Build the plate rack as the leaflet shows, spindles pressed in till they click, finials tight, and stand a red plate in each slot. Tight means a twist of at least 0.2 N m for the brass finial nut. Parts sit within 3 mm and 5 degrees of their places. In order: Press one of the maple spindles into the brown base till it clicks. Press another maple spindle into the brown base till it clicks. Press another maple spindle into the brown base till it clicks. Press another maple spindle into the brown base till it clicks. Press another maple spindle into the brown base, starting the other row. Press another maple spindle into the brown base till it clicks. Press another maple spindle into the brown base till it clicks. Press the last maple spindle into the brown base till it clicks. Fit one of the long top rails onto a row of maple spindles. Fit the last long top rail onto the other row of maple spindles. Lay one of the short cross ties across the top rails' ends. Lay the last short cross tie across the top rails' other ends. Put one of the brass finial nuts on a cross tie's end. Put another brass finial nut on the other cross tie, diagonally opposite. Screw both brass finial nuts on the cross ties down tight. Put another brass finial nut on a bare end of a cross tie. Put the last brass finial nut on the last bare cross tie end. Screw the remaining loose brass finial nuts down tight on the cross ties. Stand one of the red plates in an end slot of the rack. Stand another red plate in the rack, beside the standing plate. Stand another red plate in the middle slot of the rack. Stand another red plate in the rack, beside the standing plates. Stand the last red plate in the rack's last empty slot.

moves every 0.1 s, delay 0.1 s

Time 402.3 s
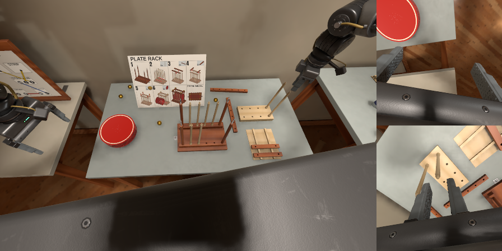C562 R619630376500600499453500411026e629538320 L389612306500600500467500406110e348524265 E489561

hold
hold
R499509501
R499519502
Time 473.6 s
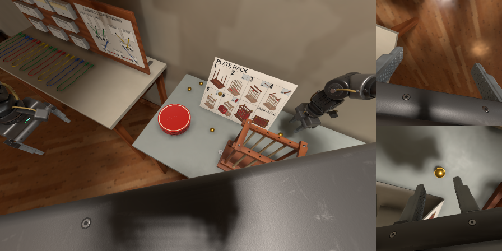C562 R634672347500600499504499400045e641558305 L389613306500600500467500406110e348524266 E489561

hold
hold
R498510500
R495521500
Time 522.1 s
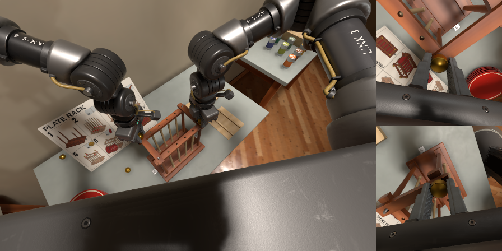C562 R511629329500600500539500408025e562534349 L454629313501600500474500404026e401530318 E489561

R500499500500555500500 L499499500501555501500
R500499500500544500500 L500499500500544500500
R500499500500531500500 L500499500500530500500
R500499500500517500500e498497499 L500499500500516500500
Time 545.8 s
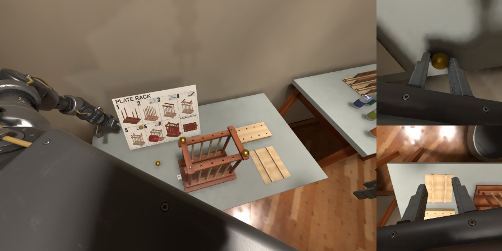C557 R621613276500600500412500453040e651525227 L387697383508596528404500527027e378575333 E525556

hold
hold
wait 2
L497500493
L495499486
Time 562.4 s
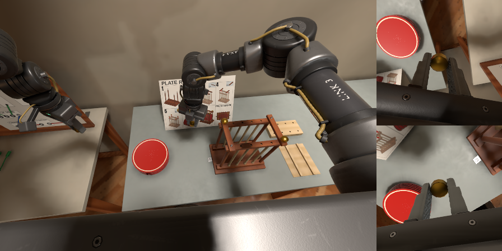C557 R503642354500600501592500461026e556546341 L401614327500600500407500536026e358524289 E496556

R501448501e503454494
R502451500e502455492
R501461500
R501474500
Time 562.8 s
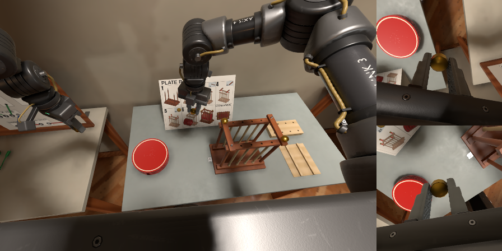C557 R504620354500600501592500461026e558528339 L401613327500600500407500536026e358523288 E496556

R501487500
hold
hold
hold
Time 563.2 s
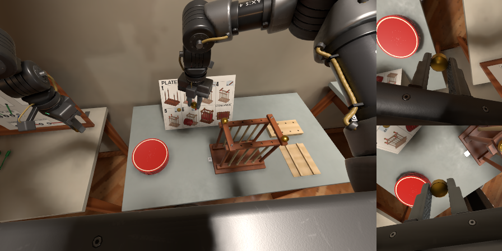C557 R504613354500600500592500461026e559523337 L401613327500600500407500536026e358523288 E496556

hold
B498500495
R500500500 B491500482
B481501464
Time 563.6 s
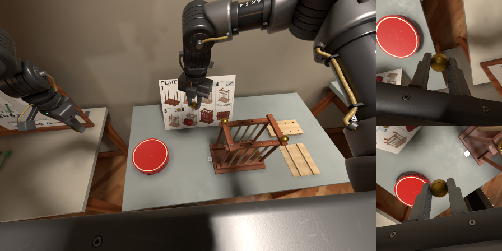C557 R504613354500600500592500461026e559523337 L401613327500600500407500536026e358523288 E496556

R503499498 L503498498 B473501447
R505497496 B469502438
R505498496 L504497497 B468502437
B472502445
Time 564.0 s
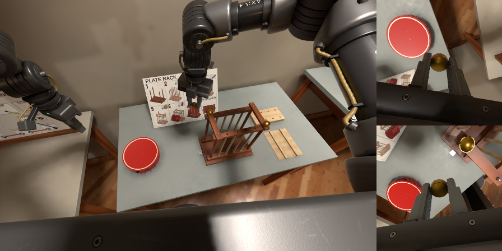C557 R505613355500600500592500461026e559523337 L401613327501600500407501536026e359523288 E496556

B479501460
B488501479
R495501503
R496501502 L497501501
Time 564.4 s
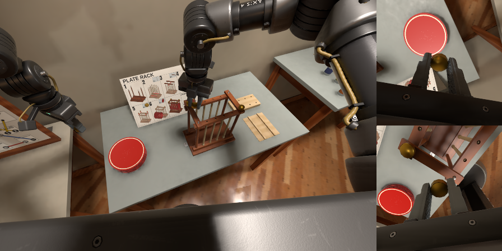C557 R504613355500600500592500461026e559523338 L401613327500600500407500536026e358523290 E496556

hold
hold
hold
hold
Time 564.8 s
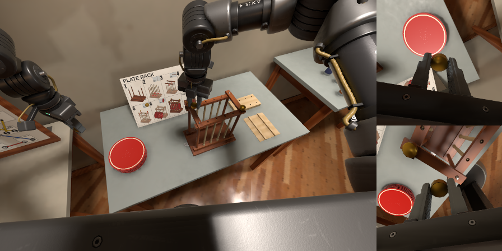C557 R504614354500600500592500461026e559523337 L401613327501600500407500536026e359523288 E496556

R500499500
hold
hold
hold
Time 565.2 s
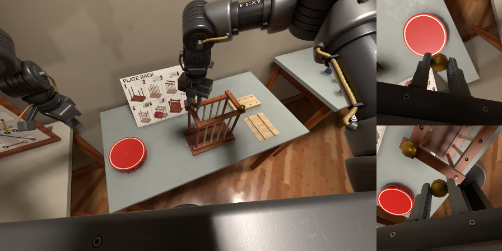C557 R504613355500600500592500461026e559523338 L401613327500600500407500536026e358523288 E496556

R507500504500492500500 L512500501
R513501509500482500500 L524500504
R521502516500470500500 L539501508500501500500
R527503522500461500500 L550502511
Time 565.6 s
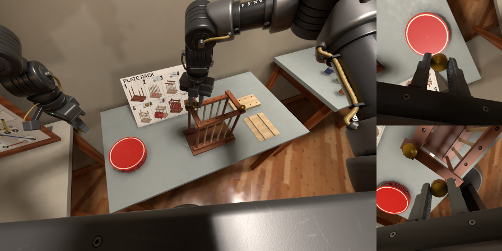C557 R507613357500600500596500472026e561523338 L405613328500600500407500536026e361523292 E496556

R530504525500457501500 L556503512500501500500e541495539
R531504524500455501500 L557503511500501500500e545494538
R531503523501455500500 L556502510
R530502523501454500500 L556502510500501499500
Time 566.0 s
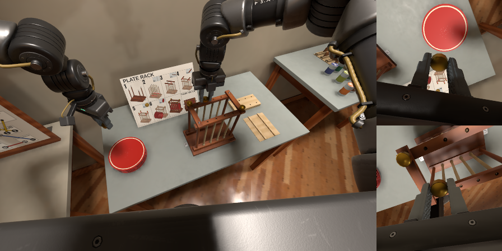C557 R518615365500600500595500530026e567521337 L426615332500600500407500537026e376521307 E496556

R529502523500454500500 L555503510
R529503524500455500500e512505500 L555503511500501500500
R530503525500455500500e513511502 L556503511501502500500e552500522
R531504525500454500500e513514503 L557502511e553499518
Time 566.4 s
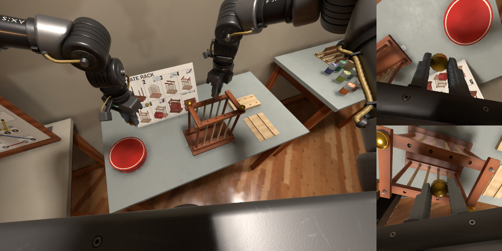C557 R530616375500600500558500581026e571520336 L449616336500600500408500538026e396522319 E496556

R531503524501454500500e510513503 L557502511
R530504523501454500500e507513503 L556502511500501500500
R529505522500455500500e506513502 L554502510
R527506521500459500500e500512503 L554503511
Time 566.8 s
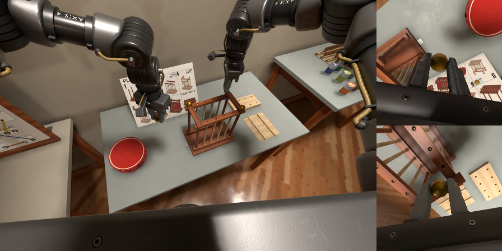C557 R542618385500600500497500600026e575525337 L472617341500600500408500540026e418522326 E496556

R520509516500468499500 L555503511500501499500
R512511510501480499500 L556503511
R505508505501490500500 L555503510501501500500
R502503501 L551505509501501500500
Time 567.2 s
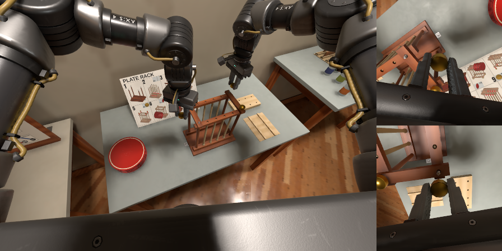C557 R551621392500600500454500589026e575529338 L495618346500600499409500541026e441525328 E496556

L537509507
L522512504
L508508503
R498499500
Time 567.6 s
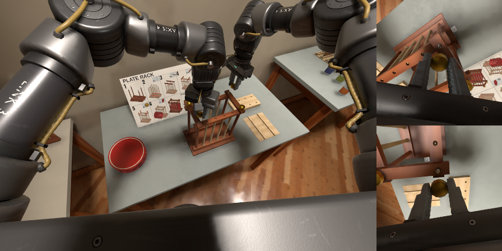C557 R551622393500600500451499587026e575530339 L510622349500600500409500542026e457530326 E496556

hold
L499500499
hold
hold
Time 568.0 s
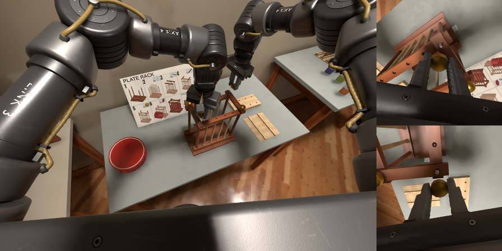C557 R552622393500600500451500587026e576530338 L512622349500600500409500542026e459531326 E496556

R497503498 L499503497500499500500
R493507496 L496507494500498500500
R492509495 L495508492500497500500e495503502
R493508496 L496507493500497500500e495503502
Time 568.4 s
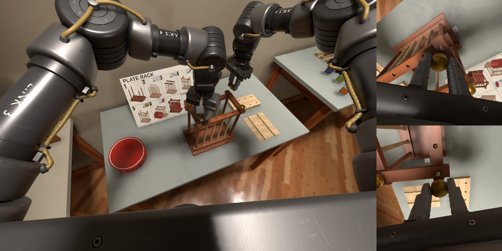C557 R550624392500600500451500587026e575530339 L511624348500600500409500541026e458532326 E496556

R496505498 L498505495e498502501
R498504499 L500505497500499500500e500501500
R500504499499499500500 L500505499e501502500
R500505499 L500505500
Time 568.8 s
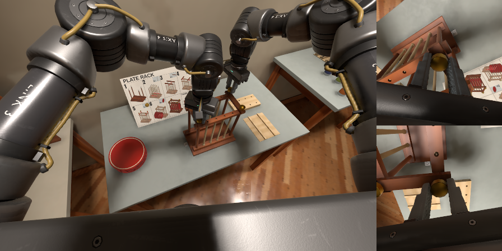C557 R549627391500600500451500587026e575532339 L510627346500600500408500538026e457533327 E496556

R500506500500500500500 L500505500
R500507500 L500507500
R501504500
hold
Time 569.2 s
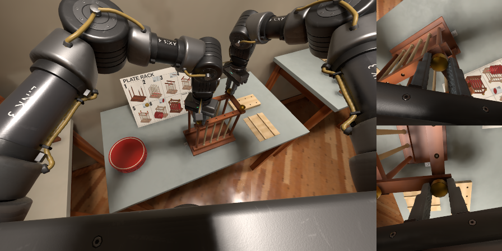C557 R549628391500600500451500587026e575534339 L510629346500600500407500538026e457534327 E496556

hold
R501503500500522500500 L501503500500523500500
R501503500500545500500 L501503500500545500500
R501503500499556500500 L501503500500556500500e507487496
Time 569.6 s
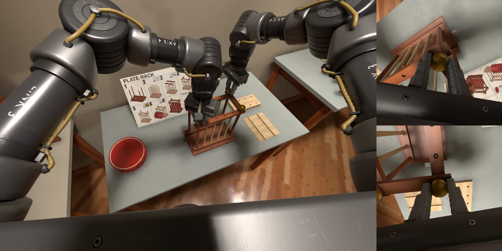C557 R549629391500600500460500592026e575534340 L510629346500600500412500547026e457534327 E496556

R501503500499558500500 L501503500500558500500e507489496
R501503500500558500500 L501503500500559500500e506493497
R501503500500559500500 L501503500500559500500e503499499
R501503499500558500500e501508501 L501503500500558500500e499505501
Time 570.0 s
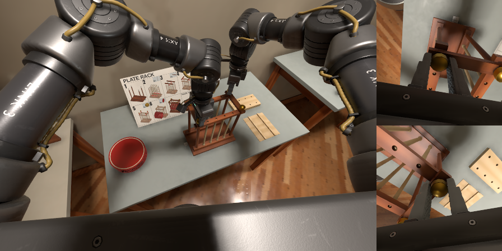C557 R549628391500600500537500593026e576539340 L510629346500600500472500596026e459529326 E496556

R501503499499557500500e500502500 L501503500500557500500
R501503499499558500500 L501503500500558500500e502502500
R500503499500558500500e499503500 L501503500500558500500e500504501
R500503500500558500500e500501500 L501503500500558500500
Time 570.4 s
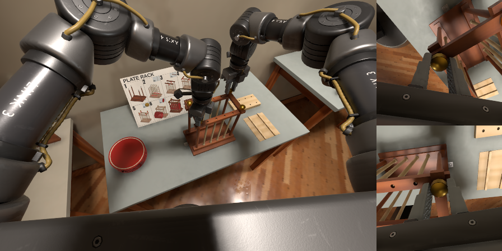C557 R549628391500600500593500537026e577541340 L510629346500600500551500586026e460529326 E496556

R500502500500558500500 L501503500500558500500e501502500
R500502500500557500500e499501500 L501503500500558500500e499505501
R501502500499558500500e498499500 L501503500500559500500e499503501
R501502500500558500500e498499500 L501503500500558500500e501501500
